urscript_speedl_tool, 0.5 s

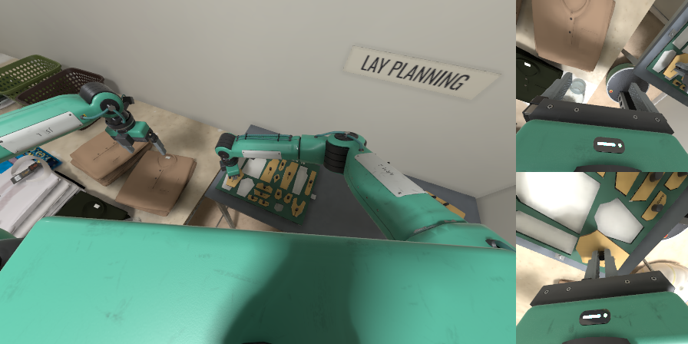R -107 681 392, 0 100 0, 26 0 -97, 10. L -404 497 391, 0 100 0, 100 0 -7, 110. Base. Camera 746, 0 86 52, 100 0 0

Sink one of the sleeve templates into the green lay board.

speedl(in_tool([-0.043, -0.016, 0.047, -0.01, 0.01, 0.08]), a=5) # right
rq_move(255) # right
speedl(in_tool([0.000, 0.000, 0.000, 0.00, 0.00, 0.00]), a=5) # left
rq_move(0) # left
set_base([0.000, 0.000, 0.000])
